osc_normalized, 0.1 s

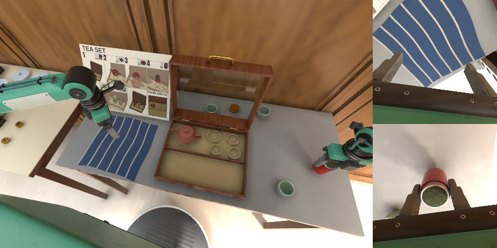R 548 -522 873, 0 1 -100, 11 -99 -1, 47. L 420 281 964, -1 -1 -100, -67 -74 1, 110. Base. Camera 193 -109 1507, 49 19 -85, 32 -95 -2

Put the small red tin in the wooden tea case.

[0.009, 0.135, 0.044, 0.000, 0.000, 0.000, 0.21, 0.000, 0.000, 0.000, 0.000, 0.000, 0.000, -1.00, 0.000, 0.000, 0.000]
